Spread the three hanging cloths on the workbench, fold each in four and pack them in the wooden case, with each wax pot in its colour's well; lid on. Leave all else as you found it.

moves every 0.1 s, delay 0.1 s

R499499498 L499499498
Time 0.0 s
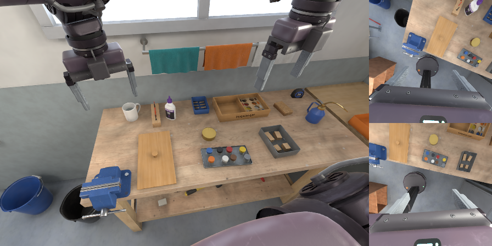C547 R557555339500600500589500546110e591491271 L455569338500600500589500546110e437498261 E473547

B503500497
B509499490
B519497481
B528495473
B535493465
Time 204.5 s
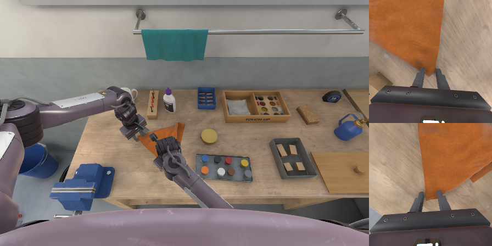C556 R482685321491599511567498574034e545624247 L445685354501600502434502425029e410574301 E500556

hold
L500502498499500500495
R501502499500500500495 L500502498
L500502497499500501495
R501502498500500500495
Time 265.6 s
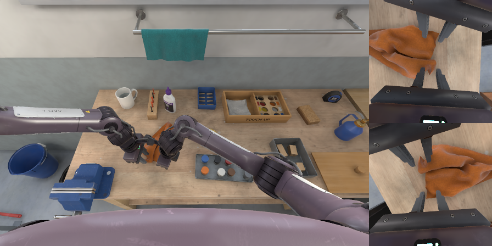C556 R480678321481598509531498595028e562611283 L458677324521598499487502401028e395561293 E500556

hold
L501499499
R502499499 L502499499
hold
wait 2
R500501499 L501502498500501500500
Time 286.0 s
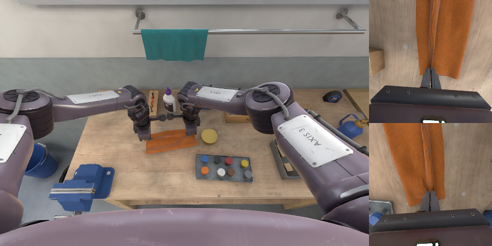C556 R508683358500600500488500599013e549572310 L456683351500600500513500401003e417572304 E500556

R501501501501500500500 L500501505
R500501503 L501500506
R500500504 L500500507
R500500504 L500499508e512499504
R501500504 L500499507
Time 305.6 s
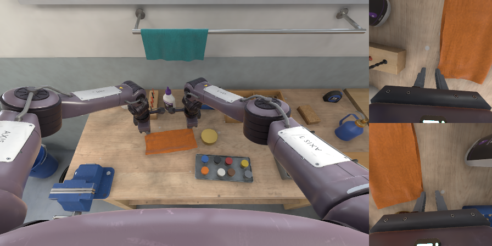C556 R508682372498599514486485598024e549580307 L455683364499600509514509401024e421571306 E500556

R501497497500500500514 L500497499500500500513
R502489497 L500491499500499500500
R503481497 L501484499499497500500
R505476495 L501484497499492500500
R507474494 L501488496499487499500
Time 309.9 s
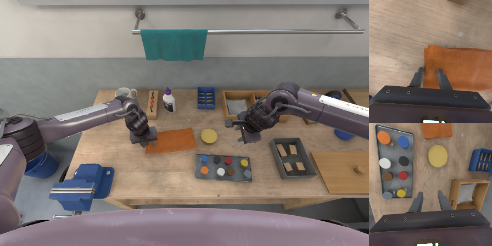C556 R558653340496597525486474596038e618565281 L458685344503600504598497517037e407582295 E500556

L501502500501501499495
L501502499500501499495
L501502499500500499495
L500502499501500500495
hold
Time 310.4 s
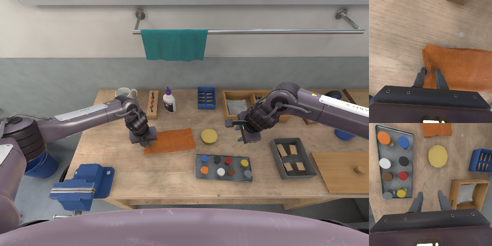C556 R558653340496597525486474596038e619565281 L458685344503600504598496517022e407582295 E500556

L500502499500500500495
hold
L499502498500500500495
hold
L498502498500500500497
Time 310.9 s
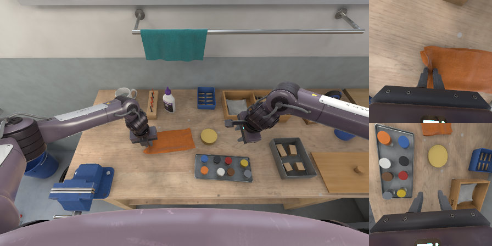C556 R558653340496597525486474596038e618565281 L458685344503600504598496517012e407582295 E500556

hold
L498502498500501501497
hold
hold
L499502497500500500500
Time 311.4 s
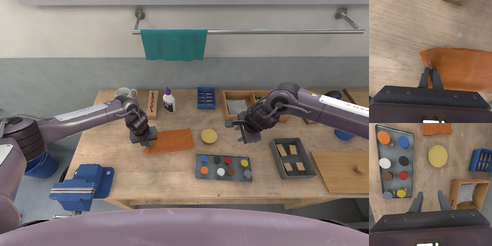C556 R558653340496597525486474596038e618565281 L458685344503600504599496517009e407582295 E500556

L499502498500500500497
L500502498
hold
L501502498
L502502498
L502502498
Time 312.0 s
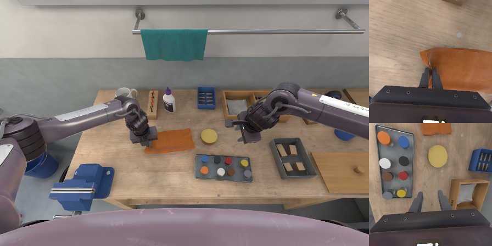C556 R558653340496597525486474596038e619565281 L459685344503600504598496517007e407583295 E500556

L502502498
L502502499
L502502499
L502502498
L502502498
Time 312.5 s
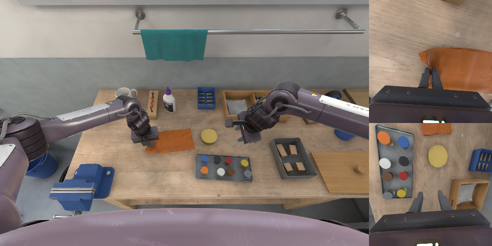C556 R558653340496597525486474596038e619565281 L459685344503600504598496517007e408583296 E500556

L502502499
L502502499
L503502498
L503502498
L503502499
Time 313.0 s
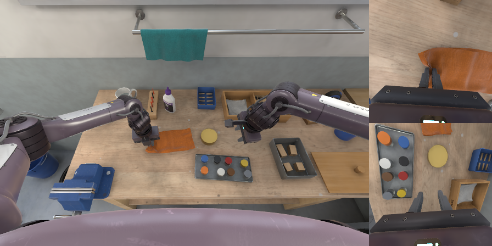C556 R558653340496597525486474596038e619565281 L461685345503600504598496517007e409583296 E500556

hold
L501502498
hold
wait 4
L500501498
L501497498
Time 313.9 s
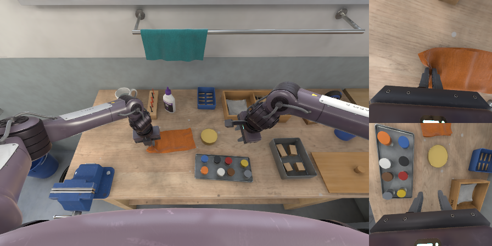C556 R558653340496597525486474596038e619565281 L461685345503600504598496517007e409583296 E500556

L503491498500500501500e503494505
L505483499500500502497
L507478500500500502500
L509477500500500502500
L511477501500500502504
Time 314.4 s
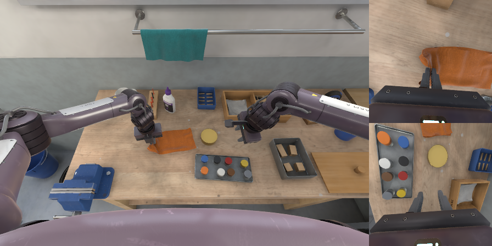C556 R558653340496597525486474596038e619565280 L465676345500600504599499517004e410580298 E500556

L513480501
L516482502500500501504
L519485502
L521489502
L522493503
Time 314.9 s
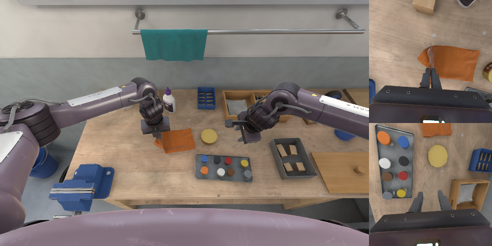C556 R558653340496597525486474596038e619565280 L474667346499600504599501517003e417577303 E500556

L523496503
R499499499 L523501502
L523504502
L522506502
L522508503
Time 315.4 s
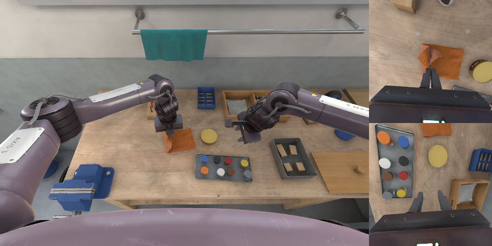C556 R558653340496597525486474596038e618565280 L487668348499600504599501517003e429579306 E500556

L521510503e527501505
L520511502
L519511502
L518514501
L516516502
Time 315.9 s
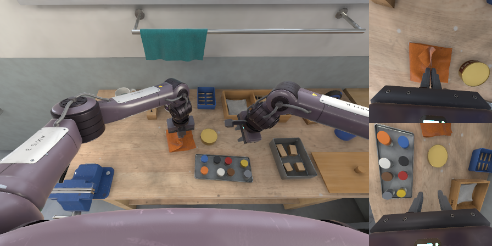C556 R558652340496597525486474596038e618565280 L500676350498600504599501517004e443581307 E500556

L515516502
L511513501
L507509500
L502504499
hold
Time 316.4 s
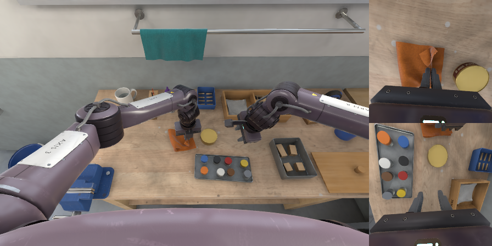C556 R558652340496597525486474596038e618565280 L504681351499600504599501517004e451583306 E500556

hold
L499499499
hold
hold
hold
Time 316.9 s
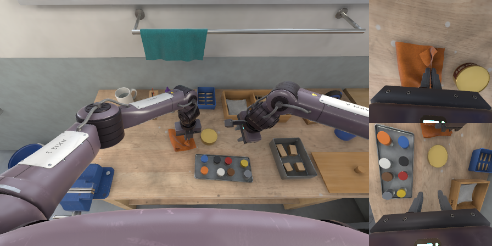C556 R558652340496597525486474596038e618565280 L504682352499600504599501517004e452583306 E500556

L499499498
L498499498
L497500499
hold
hold
hold
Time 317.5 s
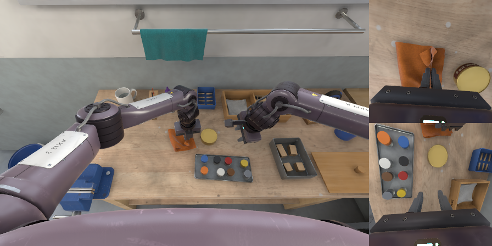C556 R558652340496597525486474596038e618565280 L504682352499600504599501517004e451583306 E500556

hold
L499499498499500499512
L500499498
L500500498
L501500498
L502500498
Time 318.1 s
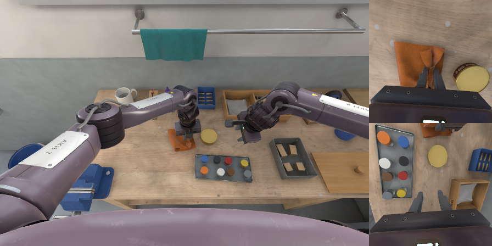C556 R558652340496597525486474596038e618565280 L505682351499600503599500517016e452583306 E500556

L504500497
L506500497
L507499497
L507499496
L507499496
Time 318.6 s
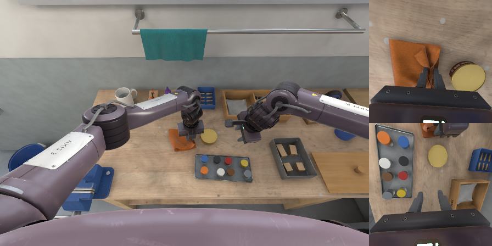C556 R558652340496597525486474596038e618565280 L508682351499600503599500517016e456583305 E500556

L507499496
L507499496
L507499497
L507499497
L506499497
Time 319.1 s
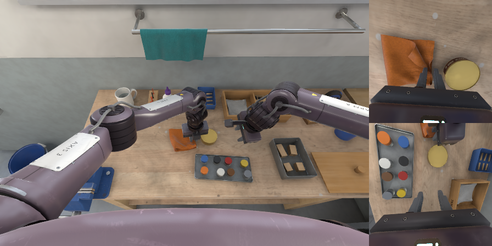C556 R558652340496597525486474596038e618565280 L513682350499600503599500517016e461583304 E500556

L505499498
L503499498
hold
hold
hold
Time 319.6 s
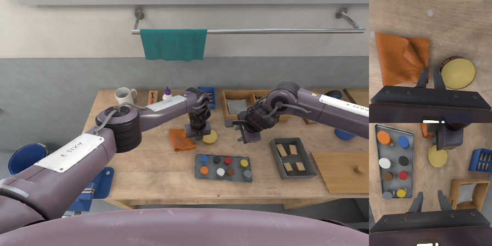C556 R558652340496597525486474596038e618565280 L515683349499600503599500517016e463583303 E500556

hold
hold
L498498499
hold
L498498498
hold
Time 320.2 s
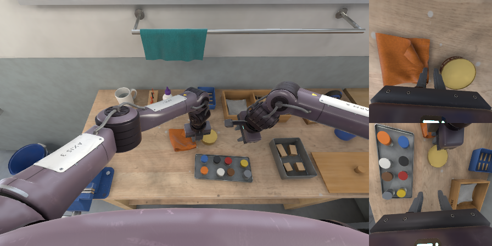C556 R558652340496597525486474596038e618565280 L515682350499600503599500517016e463583304 E500556

hold
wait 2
L498498498
L498494498
L497488498
L493483497
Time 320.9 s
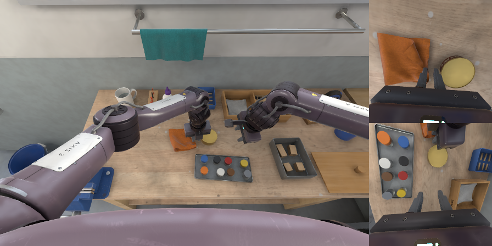C556 R558652340496597525486474596038e618565280 L514680350499600503599500517016e460583304 E500556

L489481496
L484484495e479493506
L479490494
L476496494
L476499496
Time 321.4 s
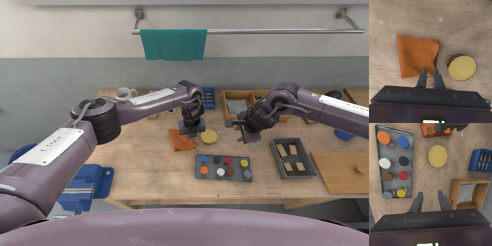C556 R558653340496597525486474596038e618565280 L506674348499600503599500517016e447581307 E500556

L476500497
L476501497
L480501498
L486501498
L493500498
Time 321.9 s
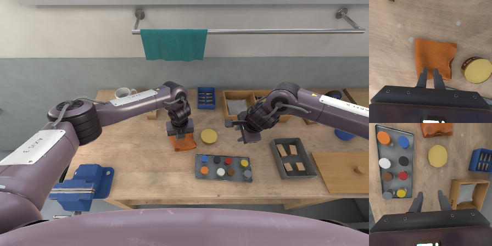C556 R558653340496597525486474596038e618565280 L495674347500600503599500517016e437582306 E500556

hold
L499499499
hold
hold
hold
R489501499500500500504 L493495499501504500520
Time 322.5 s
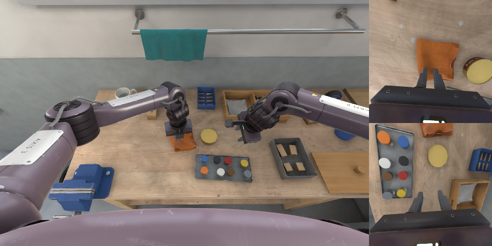C556 R558653340496597525486474596038e618565280 L495674347499600503599500517016e436582306 E500556

R479505499499499499500 L487490499503508501500
R468508498497499499500e477507526 L481485500505511501500
R460510498497499499500 L476482500505515502500
R460510499497499499500 L475482500506516503500
R465510498496499499500 L478483500507516503500
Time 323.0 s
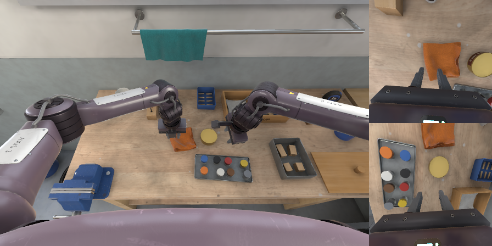C556 R543657340497598521485478596042e606570292 L486668347498599511600502497036e423577305 E500556

R470509498497500500500 L480483501507516504500e480485499
R473509498498500500500 L481485501508515506500
R474508499498500500500 L482486502509514507500
R475507499498500500500 L483486503509514507500
R476508499498499500500 L482487503509514507500
